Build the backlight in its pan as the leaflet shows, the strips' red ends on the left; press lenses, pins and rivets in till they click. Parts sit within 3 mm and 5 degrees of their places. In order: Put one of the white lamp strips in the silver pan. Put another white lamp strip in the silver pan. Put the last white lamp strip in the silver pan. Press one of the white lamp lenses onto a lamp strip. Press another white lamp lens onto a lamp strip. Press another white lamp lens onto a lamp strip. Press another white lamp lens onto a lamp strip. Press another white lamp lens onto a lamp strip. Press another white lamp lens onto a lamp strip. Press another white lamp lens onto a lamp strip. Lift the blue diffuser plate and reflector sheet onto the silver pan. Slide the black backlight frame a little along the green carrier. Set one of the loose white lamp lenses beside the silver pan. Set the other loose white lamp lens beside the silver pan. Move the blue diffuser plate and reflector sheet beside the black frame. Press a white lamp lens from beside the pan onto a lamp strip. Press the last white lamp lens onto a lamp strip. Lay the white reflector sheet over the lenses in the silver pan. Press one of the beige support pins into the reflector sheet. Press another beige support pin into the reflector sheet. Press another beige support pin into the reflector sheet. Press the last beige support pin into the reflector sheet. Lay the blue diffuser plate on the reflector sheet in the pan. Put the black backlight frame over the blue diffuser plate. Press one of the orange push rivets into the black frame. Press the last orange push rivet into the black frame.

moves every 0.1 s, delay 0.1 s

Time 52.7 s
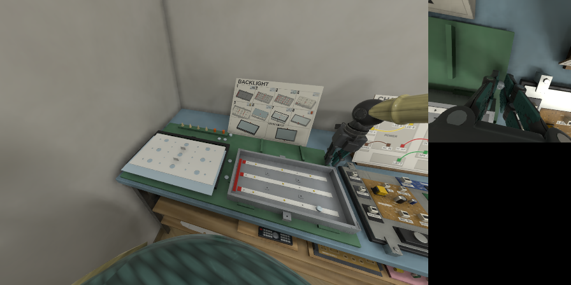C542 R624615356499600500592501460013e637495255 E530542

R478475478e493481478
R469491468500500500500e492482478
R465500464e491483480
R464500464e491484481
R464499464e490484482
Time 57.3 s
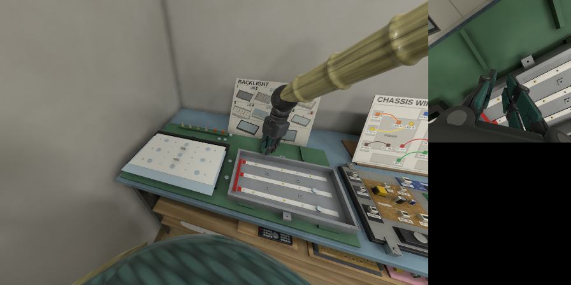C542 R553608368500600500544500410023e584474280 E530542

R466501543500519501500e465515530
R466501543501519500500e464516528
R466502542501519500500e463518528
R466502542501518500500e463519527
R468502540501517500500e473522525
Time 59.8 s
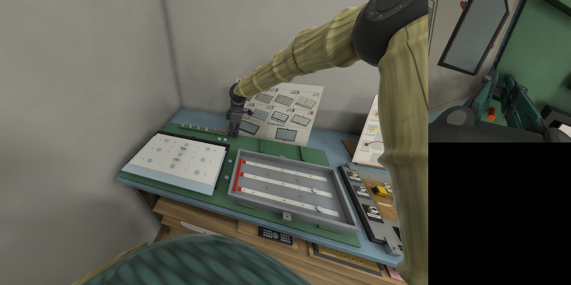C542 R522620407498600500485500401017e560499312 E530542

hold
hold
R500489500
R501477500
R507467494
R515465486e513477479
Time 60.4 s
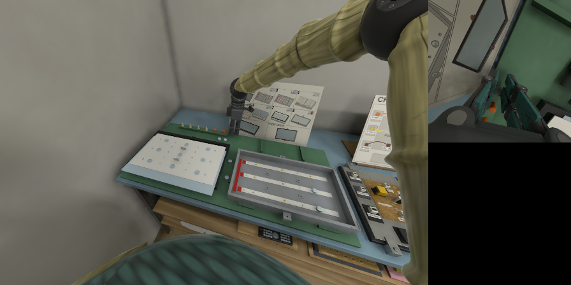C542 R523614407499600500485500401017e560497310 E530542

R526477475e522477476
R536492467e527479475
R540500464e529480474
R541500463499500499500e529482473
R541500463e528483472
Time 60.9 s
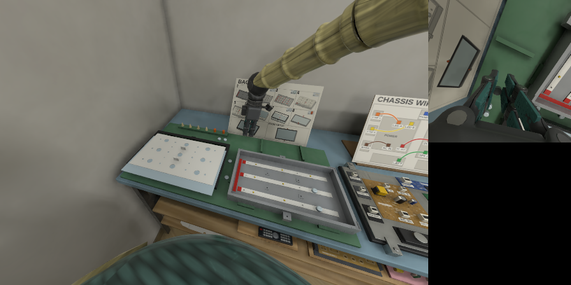C542 R540606391498600501485500401017e572484297 E530542

R540500463e527484471
R541500463e527485470
R541500463500500500500e526487470
R541500463e526488469
R540500464e525490469
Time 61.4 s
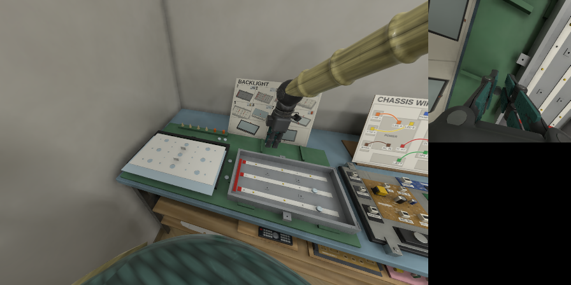C542 R563606371499600501485501401017e587476280 E530542

R540500464e524491469
R540500463e524492468
R539500463e524494467
R540500463e523495466
R540500464e522496466
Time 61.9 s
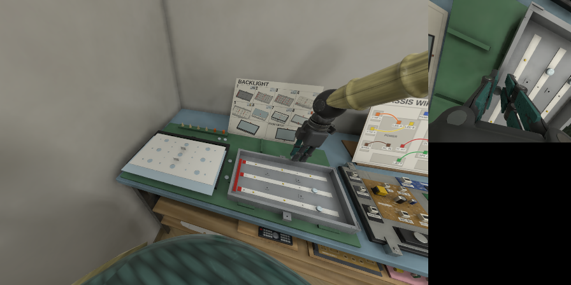C542 R585606351499600501486501401017e602471262 E530542

R537503466e521498469
R525515477e514503487
R513524489e506506506
R504521498e501505512
R501512500500500499500e499503508
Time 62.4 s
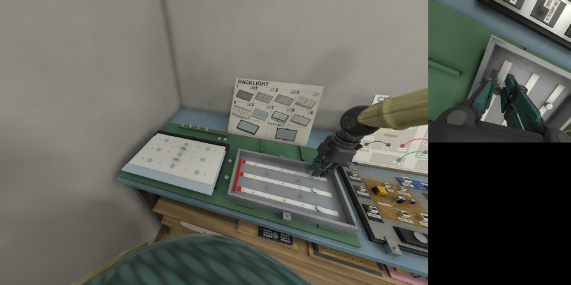C542 R599614338499600500485500401017e611472251 E530542

Re499501504
hold
hold
R499500500
hold
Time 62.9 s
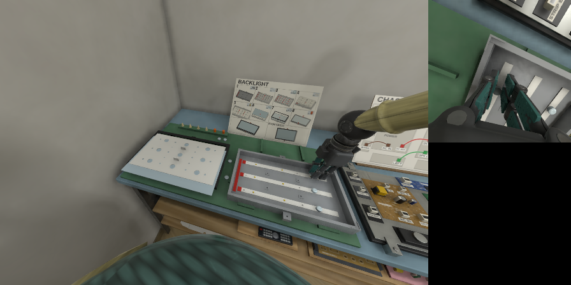C542 R599616338500600501485501401017e611472254 E530542

hold
R500503500
R499505501
R499506501500499500500
R499505500
R500506500
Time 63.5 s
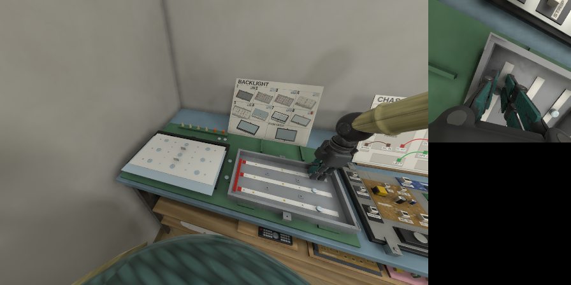C542 R599618338500600501486501401017e611473255 E530542

R500509500
R500509500
hold
hold
R500504500
R500500500499500499510
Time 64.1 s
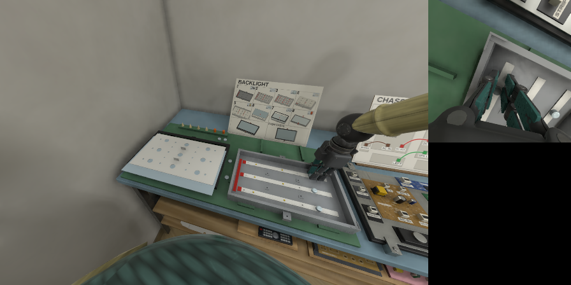C542 R599618339499600501486501401017e612474256 E530542

R500500500500500499506e498499500
Re499500500
hold
R500497500
R500489500
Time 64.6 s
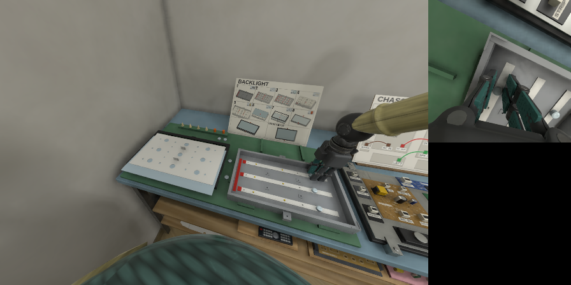C542 R599618338500600501486501401023e611473255 E530542

R498481501
R488476507500498500500e495493492
R476476514499496500500e492495500
R465486521499494500500e486498514
R458496526500492500500e482501526
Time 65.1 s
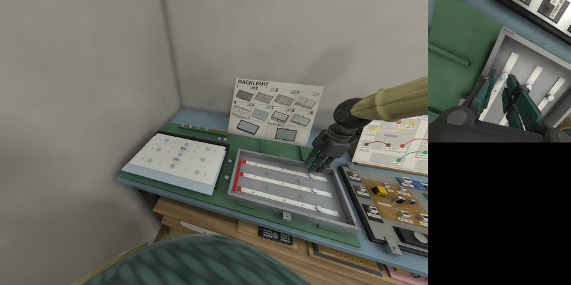C542 R592607343500600501490501400023e609470252 E530542

R455501527500491500500e481504530
R454502527500492500500e481506530
R454502527500492501500e481507530
R455502527500491501500e481507529
R455501527501491500500e481508528
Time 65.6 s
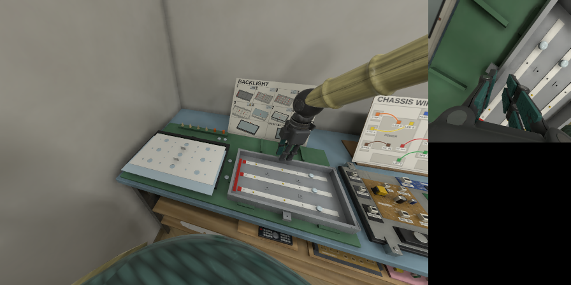C542 R567607357500600500507500400023e597472268 E530542

R454501526501492501500
R454501526500492501500
R455502527500492500500e478512528
R455501528500491500500
R455501527500491501500
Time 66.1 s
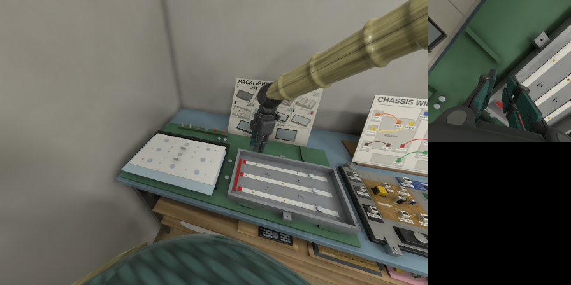C542 R542608372500600500522500403023e585477284 E530542

R455501526501492501500e477514526
R454502526501492501500e477516525
R455502527500492501500e475517525
R455501527500491500500e474518525
R455501527501491500500e474518524
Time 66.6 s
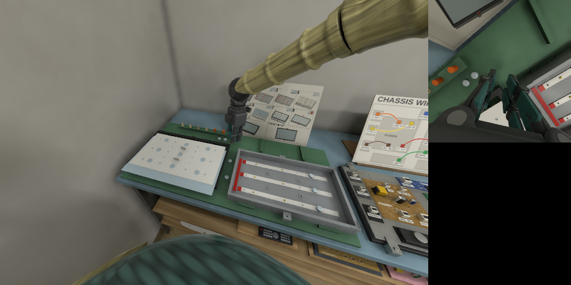C542 R517608386499600499538499407023e571486298 E530542

R457502525501492501500e474519521
R466501520501494501500e479516516
R478500513501496500500e486511511
R489499506
hold
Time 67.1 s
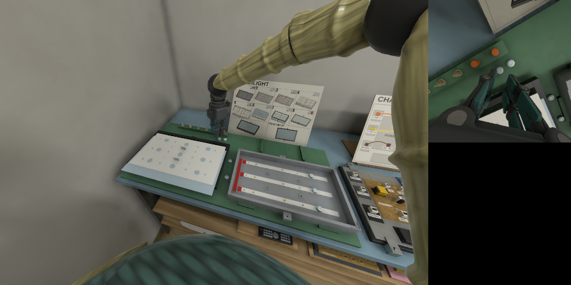C542 R498609397499600500548500413023e559495309 E530542

R500500500
hold
R500501500
R500506500
R500513500499499501500
R500519500
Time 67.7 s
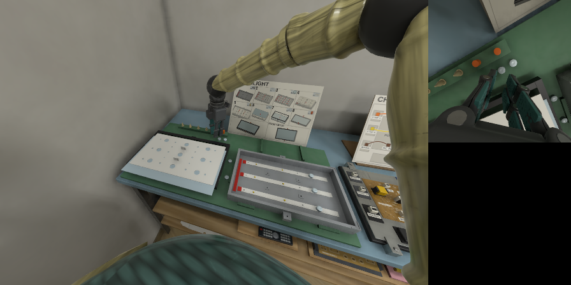C542 R498611397499600500549500413023e558496310 E530542

R500521500
R500518499
R500512500
R500506500
hold
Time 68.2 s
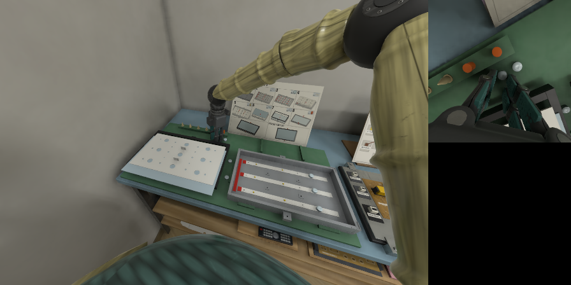C542 R498620397498600499549500413023e557500313 E530542

hold
R500499500501500500485
hold
R500499500500500500500
hold
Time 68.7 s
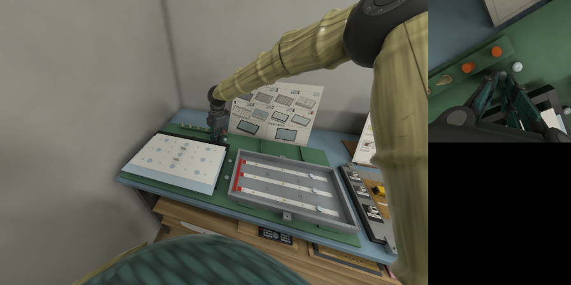C542 R498620397498600500549501413017e557500313 E530542

hold
hold
R500490500e503497498
R500479499500501499500e504491493
R505468492500502499500
R510465483500504500500
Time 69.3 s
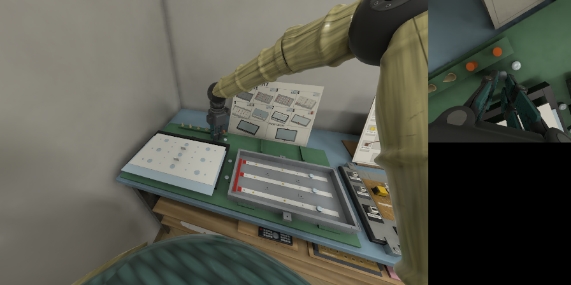C542 R498615397499600500549500413017e558498311 E530542

R519476471500506500500
R527493460499509500500e520473471
R530500456499510500500e522474470
R530500455500510500500e519474469
R530500455500510500500
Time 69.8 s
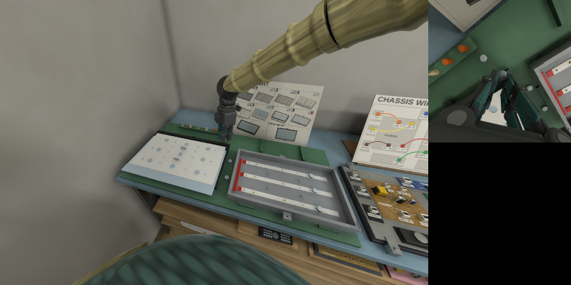C542 R509606380499600501537501407017e566482296 E530542

R530501455499510500500
R530501455499510500500e514479468
R529501455499510500500e514480467
R529500455499510500500e511481467
R529500455499510499500e510482465
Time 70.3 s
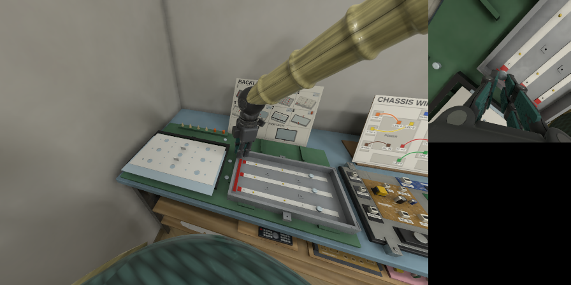C542 R526606356499600501519502402017e574470278 E530542

R530500455499510499500e510483465
R530500455500510500500e510484464
R529500456500510500500e509485464
R529501456499510499500e507487464
R529501456499510499500e506488464
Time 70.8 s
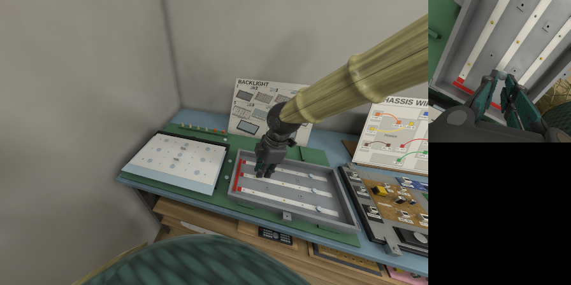C542 R542607331499600502500502400017e580460258 E530542

R527504459499509499500e505490469
R518515472499506500500e499496491
R508524487e492502514
R502521497499501499500e491503519
R500512500e494502512
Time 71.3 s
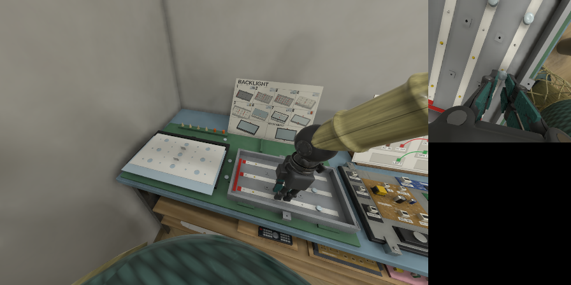C542 R554613314499600501487501401017e581457249 E530542

hold
hold
R500500501
hold
hold
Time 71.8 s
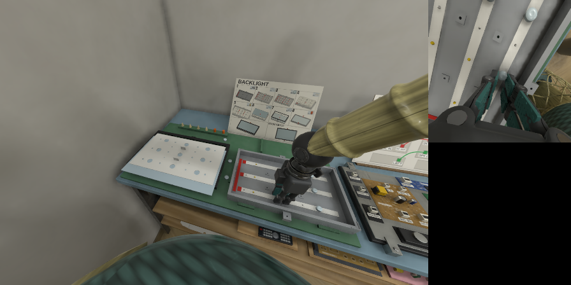C542 R554616313500600501486501401017e580458252 E530542

R500501501
R500502502
R500503501
R500503500
R500503500501500500500
R500504500
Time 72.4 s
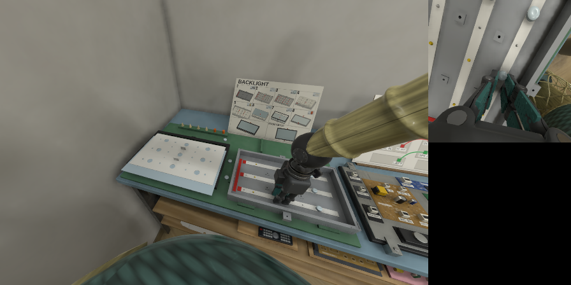C542 R554617314499600501486501401017e579458254 E530542

R500507500
R500510500
hold
R501509501
hold
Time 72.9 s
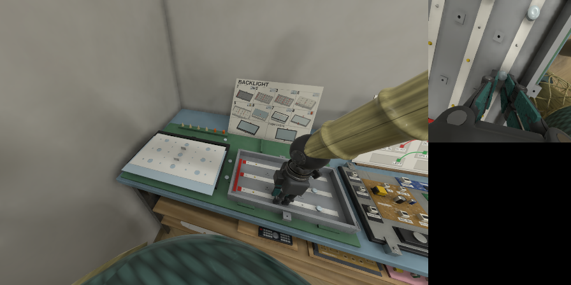C542 R554618314501600502486502401017e577458255 E530542

hold
R500504501
R500501500500500501510
R500500500500500501506
hold
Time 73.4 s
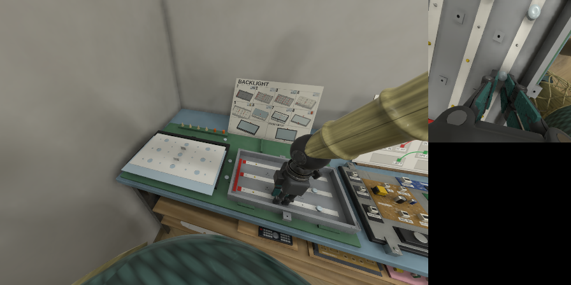C542 R554618314500600501486501401020e577458254 E530542

hold
R499498500
R500490500
R499481502500499500500e510496482
R495474509500496500500e514497482
